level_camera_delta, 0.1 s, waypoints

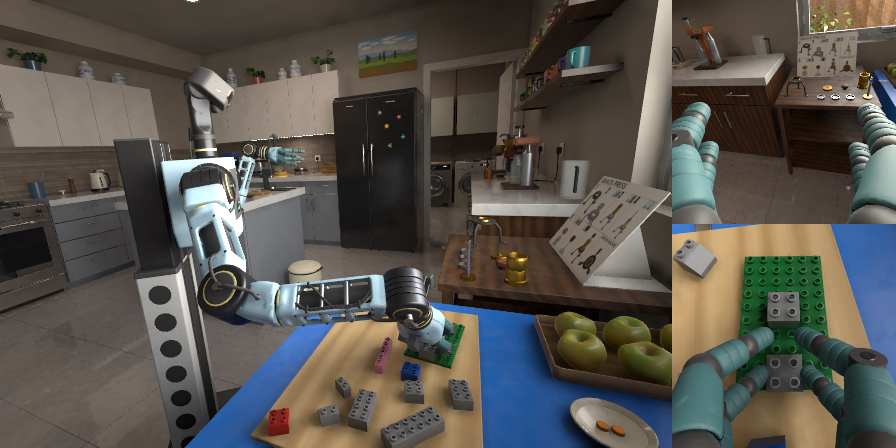R 172 392 578, 35 75 56, 85 -1 -52, 15, tips 19 -16 131, 19 16 131, -19 21 132, -19 -20 132. L -171 15 1423, 97 19 -14, -16 14 -98, 112, tips 19 66 131, 19 -66 131, -19 -66 131, -19 66 131. Base. Camera 439, -1 23 97, 100 6 0

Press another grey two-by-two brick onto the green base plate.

R501501501500499501548t500476500i500524500m500496494r500503495 L502500499500500500500 B500500500
